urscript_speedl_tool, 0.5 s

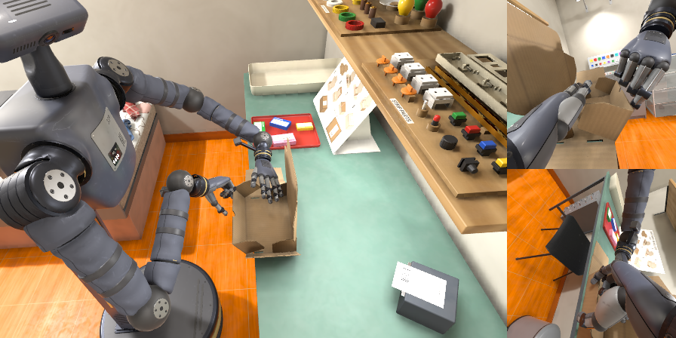R -115 765 668, 48 87 -14, 27 1 96, 38, tips 15 11 124, 15 83 125, 6 44 74, -10 41 66, -22 39 59. L -27 791 717, -29 74 -60, -35 50 79, 28, tips 56 -104 74, 27 -144 97, 4 -150 106, -18 -145 97, -41 -124 84. Base. Camera 1664, -3 68 74, 100 4 0

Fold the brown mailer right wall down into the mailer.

speedl(in_tool([-0.060, 0.019, 0.006, 0.01, 0.04, 0.00]), a=5) # right
rq_move(156) # right
set_thumb([0.000, 0.000, 0.000]) # right
set_index([0.000, 0.000, 0.000]) # right
set_middle([0.000, 0.000, 0.000]) # right
set_ring([0.000, 0.000, 0.000]) # right
set_little([0.000, 0.000, 0.000]) # right
speedl(in_tool([-0.035, 0.002, 0.013, 0.04, -0.36, 0.26]), a=5) # left
rq_move(181) # left
set_thumb([0.000, 0.000, 0.000]) # left
set_index([0.000, 0.000, 0.000]) # left
set_middle([0.000, 0.000, 0.000]) # left
set_ring([0.000, 0.000, 0.000]) # left
set_little([0.001, -0.003, -0.002]) # left
set_base([0.000, 0.000, 0.000])
